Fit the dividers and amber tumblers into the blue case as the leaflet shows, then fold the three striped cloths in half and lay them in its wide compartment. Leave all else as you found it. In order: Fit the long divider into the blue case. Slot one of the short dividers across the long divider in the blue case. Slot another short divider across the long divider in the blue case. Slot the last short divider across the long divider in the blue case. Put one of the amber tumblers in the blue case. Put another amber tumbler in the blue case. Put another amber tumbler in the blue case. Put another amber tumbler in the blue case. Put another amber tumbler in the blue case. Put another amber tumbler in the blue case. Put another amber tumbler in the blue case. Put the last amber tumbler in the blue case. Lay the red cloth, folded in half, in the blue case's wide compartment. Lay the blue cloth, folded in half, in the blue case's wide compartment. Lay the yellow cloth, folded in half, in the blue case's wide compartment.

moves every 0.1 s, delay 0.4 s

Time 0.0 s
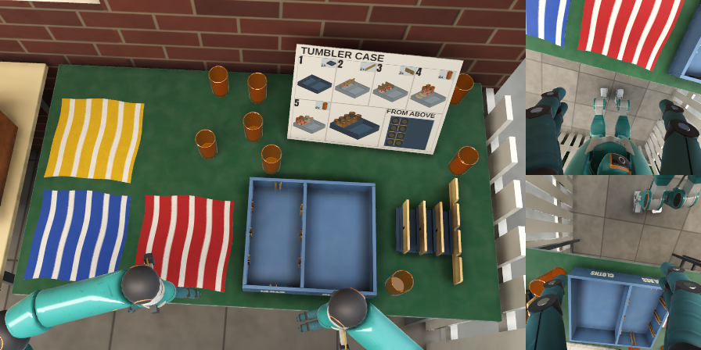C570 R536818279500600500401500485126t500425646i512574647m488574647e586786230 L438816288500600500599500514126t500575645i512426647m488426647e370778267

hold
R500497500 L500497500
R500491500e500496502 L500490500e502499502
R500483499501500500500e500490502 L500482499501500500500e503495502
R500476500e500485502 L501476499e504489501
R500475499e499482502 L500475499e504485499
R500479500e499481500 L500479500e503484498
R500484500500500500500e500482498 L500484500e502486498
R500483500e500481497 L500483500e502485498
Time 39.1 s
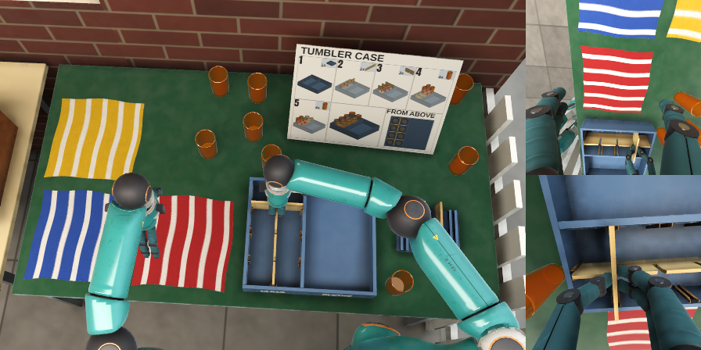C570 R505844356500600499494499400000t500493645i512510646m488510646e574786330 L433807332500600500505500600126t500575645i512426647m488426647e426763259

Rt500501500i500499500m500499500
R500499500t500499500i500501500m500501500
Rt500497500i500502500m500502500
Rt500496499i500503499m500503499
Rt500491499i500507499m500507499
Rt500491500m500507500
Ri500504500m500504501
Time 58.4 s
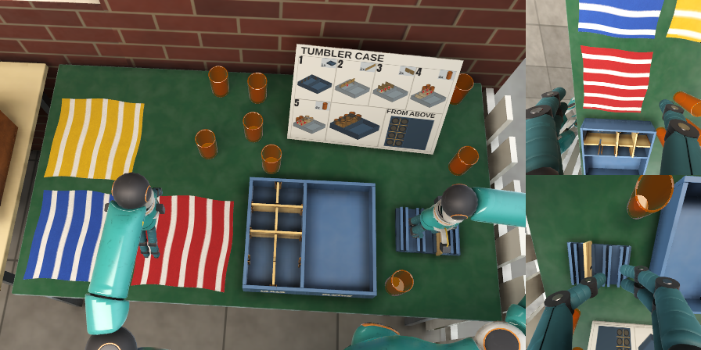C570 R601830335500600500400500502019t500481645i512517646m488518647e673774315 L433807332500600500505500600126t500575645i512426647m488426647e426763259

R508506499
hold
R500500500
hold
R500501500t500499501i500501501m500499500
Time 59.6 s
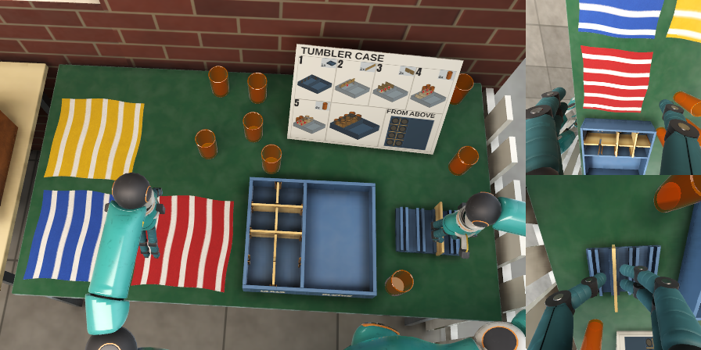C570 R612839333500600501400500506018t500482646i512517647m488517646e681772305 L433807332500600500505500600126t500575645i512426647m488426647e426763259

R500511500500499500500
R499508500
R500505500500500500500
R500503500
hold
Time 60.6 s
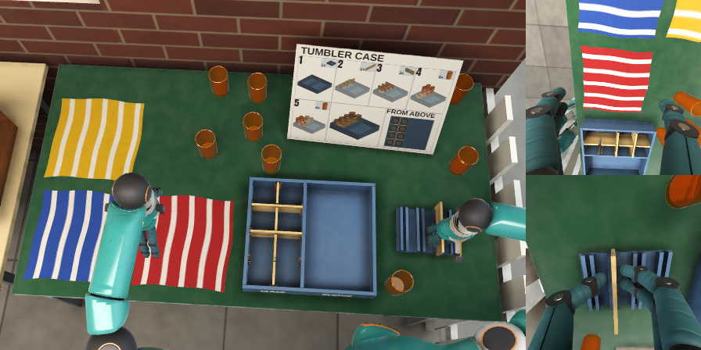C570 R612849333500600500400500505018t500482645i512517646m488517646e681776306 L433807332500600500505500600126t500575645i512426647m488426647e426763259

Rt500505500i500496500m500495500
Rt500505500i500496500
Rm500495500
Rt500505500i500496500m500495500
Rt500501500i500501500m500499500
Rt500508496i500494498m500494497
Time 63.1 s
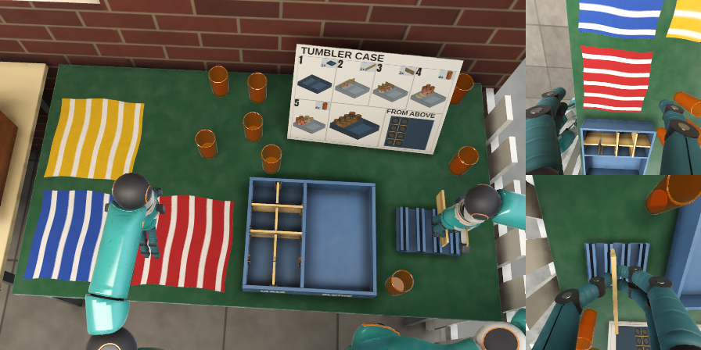C570 R606828337499600500400499495000t500492645i512510646m488509646e674773314 L433807332500600500505500600126t500575645i512426647m488426647e426763259

R461500490501483501500
R461500490500483500500
R462501490500483500500
R462501489500483501500
R462501489500483501500
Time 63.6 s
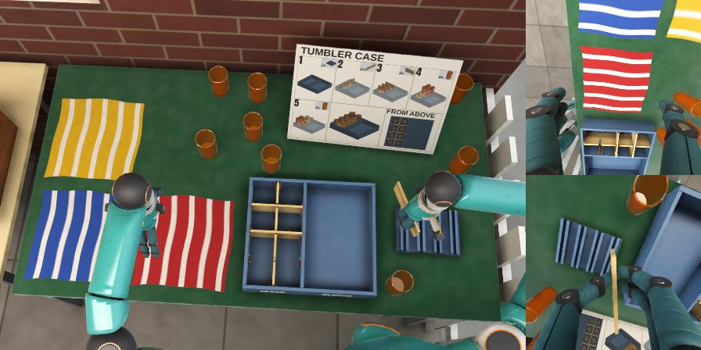C570 R584825339500600500407500463000t500492645i512510646m488509646e655779330 L433807332500600500505500600126t500575645i512426647m488426647e426763259

R461500490500483500500
R461501490500483500500
R461501490501482501500e460498507
R462501489501482501500
R462500489500483500500e461492502
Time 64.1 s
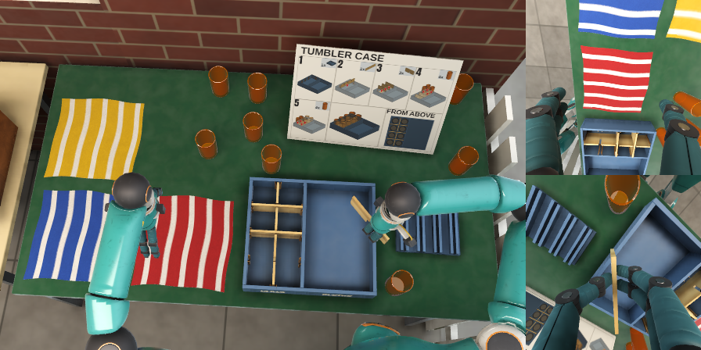C570 R562825333500600500424500435000t500492645i512510646m488509646e633782339 L433807332500600500505500600126t500575645i512426647m488426647e426763259

R461500490500483500500e462487500
R461500490500483501500e462490498
R462502490500483501500
R462500490500483501500
R461500490500483500500
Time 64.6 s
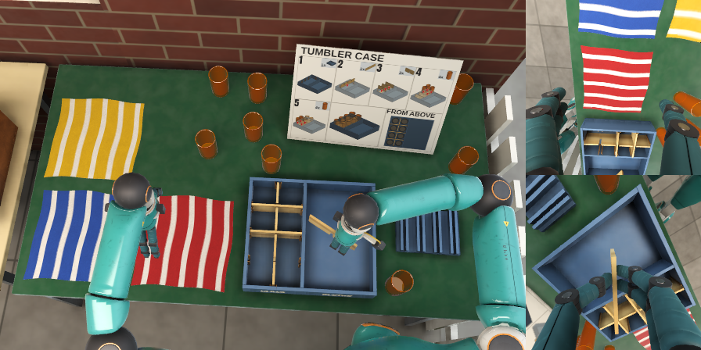C570 R541825327500600500449501414000t500492645i512510646m488509646e611779341 L433807332500600500505500600126t500575645i512426647m488426647e427762259

R462502490500483500500
R468508491501485501500
R476513492501488501500
R488516495500493501500
R498516498500497501500
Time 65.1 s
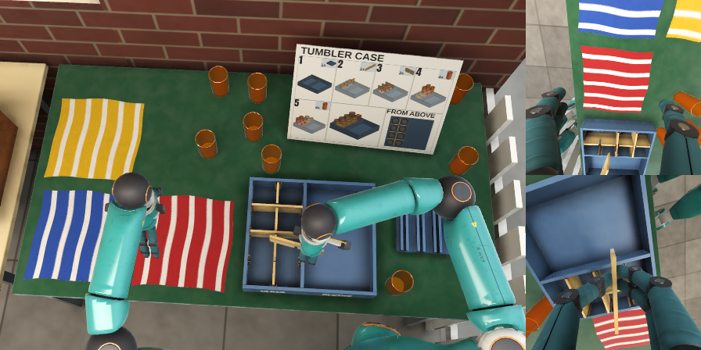C570 R519826322501600500480500402000t500492645i512510646m488509646e589779337 L433807332500600500505500600126t500575645i512426647m488426647e427763259

R501509500
hold
R500500500
hold
hold
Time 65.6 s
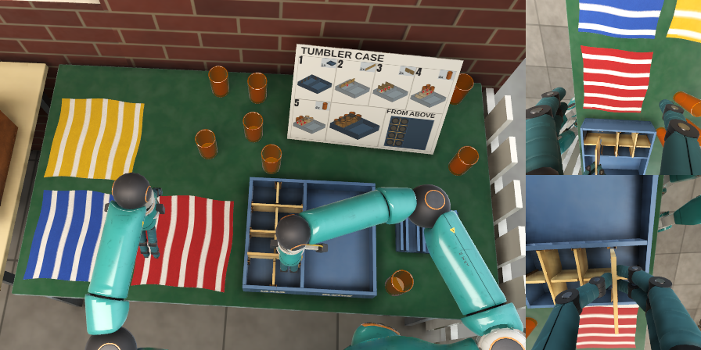C570 R511833319500600500496500400000t500492645i512510646m488509646e584782335 L433807332500600500505500600126t500575645i512426647m488426647e426763259

R500501501498500500500
R500502502497500500500
R499502502497500500500
R499502502497500500500
hold
R500502500
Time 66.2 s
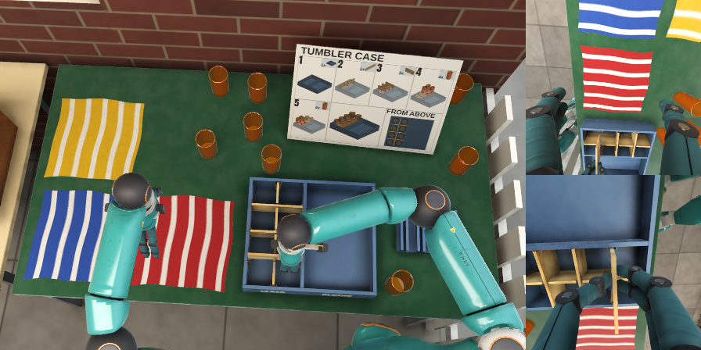C570 R511834319499600498496498400000t500492645i512510646m488509646e584783335 L433807332500600500505500600126t500575645i512426647m488426647e426763259

R500503500
R500505500
R500505500
R500505500
R500506500
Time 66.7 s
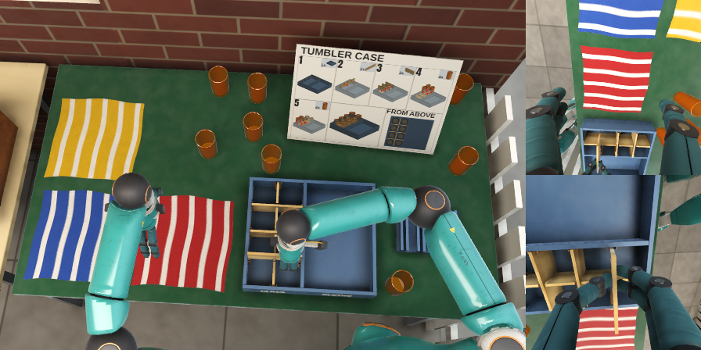C570 R511835320499600496496496400000t500492645i512510646m488509646e584785335 L433807332500600500505500600126t500575645i512426647m488426647e426763259

R500506500
R500505500
R500505500
R500506500
R500506500
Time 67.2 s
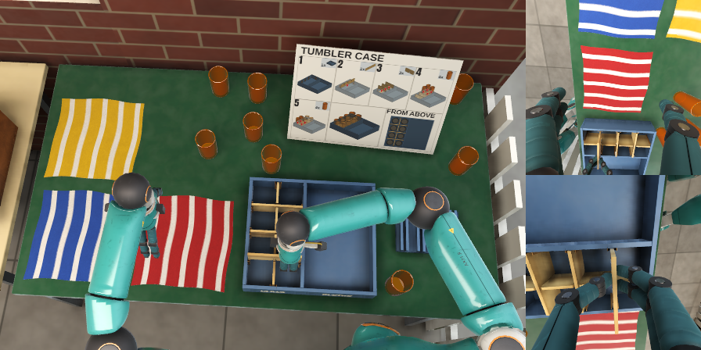C570 R511838320500600496496496400000t500492645i512510646m488509646e584786335 L433807332500600500505500600126t500575645i512426647m488426647e426763259

R500505500t500519490i500484492m500483491
R500505500
R500505500
R500505500
R500505500
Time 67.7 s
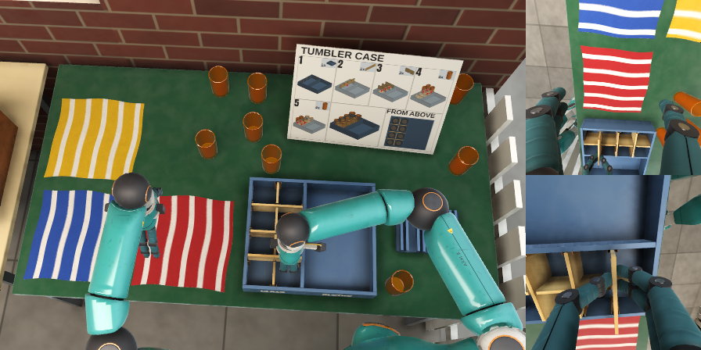C570 R511841320500600496496496400000t500492645i512509646m488509646e585788335 L433807332500600500505500600126t500575645i512426647m488426647e426763259

R500506500e501500501
R500506500
R500505500
R500505500
R500505500
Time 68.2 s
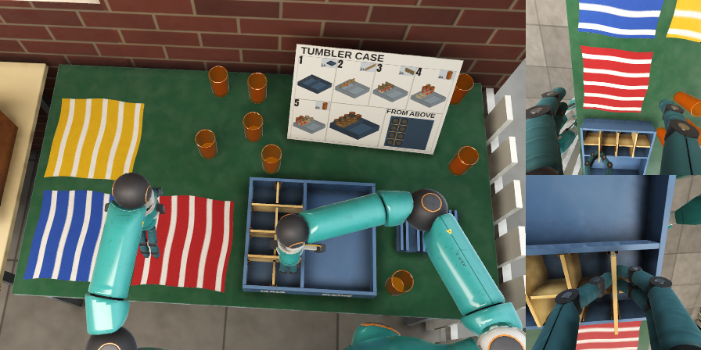C570 R511844320500600496496496400000t500492645i512509646m488509646e585789335 L433807332500600500505500600126t500575645i512426647m488426647e426763259

R500505500
R500505500
R500506500
R500506500
R500505500
